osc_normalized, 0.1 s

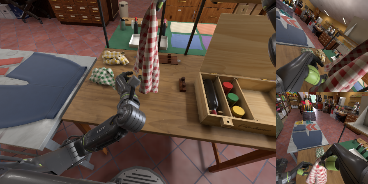R 511 14 425, -41 29 -86, 59 81 -1, 0, tips 13 44 125, 17 52 126, 6 45 63, -10 43 56, -22 42 51. L 471 77 186, 89 -37 -26, -38 -93 0, 14, tips 15 -26 124, 15 -68 126, 6 -43 74, -10 -40 67, -21 -39 60. Base. Head 8 50. Camera 99 11 529, 63 9 -77, 14 -99 0

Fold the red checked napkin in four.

[0.000, 0.000, 0.000, 0.000, 0.000, 0.000, 1.00, 0.000, 0.000, 0.000, 0.000, 0.000, 0.000, 0.000, 0.000, 0.000, 0.000, 0.000, 0.000, 0.000, 0.000, 0.000, 0.017, -0.008, -0.001, 0.000, 0.000, 0.000, 0.71, 0.000, 0.000, 0.000, 0.000, 0.000, 0.000, 0.000, 0.000, 0.000, 0.000, 0.000, 0.000, 0.000, 0.000, 0.000, 0.000, 0.000, 0.000, 0.000, 0.000]
